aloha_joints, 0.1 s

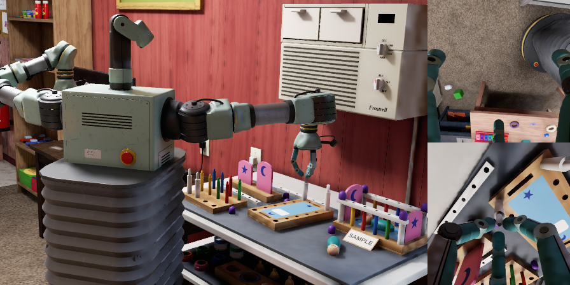R joints 106 67 -114 86 -113 97 13, 477 -497 139, 0 0 -100, -90 44 0, 13, tips 0 -14 145, 13 7 145, -12 7 145. L joints 98 71 -71 117 -133 146 -99, 370 372 288, 0 0 -100, 0 -100 0, 142, tips 0 82 147, 71 -41 147, -71 -41 147. Torso joints 314. Base. Camera -1393 -652 669, 94 25 -23, 26 -97 2
[1.708, 1.238, -1.238, 2.050, -2.326, 2.553, -1.724, 1.00, 0.000, 0.082, 0.147, 0.071, -0.041, 0.147, -0.071, -0.041, 0.147, 1.854, 1.174, -1.997, 1.493, -1.968, 1.698, 0.223, 0.09, 0.000, -0.014, 0.145, 0.013, 0.007, 0.145, -0.012, 0.007, 0.145, 0.314, 0.000, 0.000, 0.000]

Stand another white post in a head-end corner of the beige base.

[1.708, 1.238, -1.238, 2.050, -2.326, 2.552, -1.723, 1.00, 0.000, 0.082, 0.147, 0.071, -0.041, 0.147, -0.071, -0.041, 0.147, 1.921, 1.169, -1.985, 1.597, -1.995, 1.783, 0.293, 0.11, 0.000, -0.016, 0.146, 0.014, 0.009, 0.146, -0.014, 0.008, 0.145, 0.314, 0.000, 0.000, 0.000]
